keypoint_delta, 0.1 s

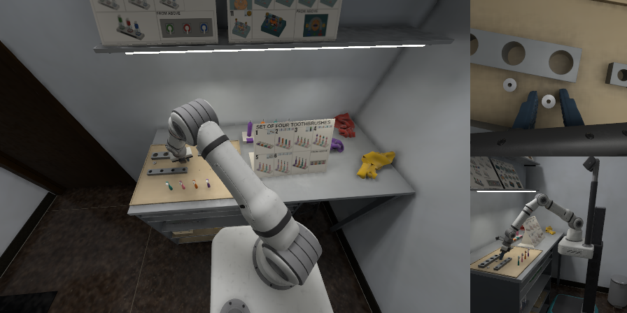R -302 738 574, -11 94 32, 94 0 34, 30. Base. Camera 759, 0 77 63, 100 0 0

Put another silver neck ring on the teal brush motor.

R500500500528500511472501490
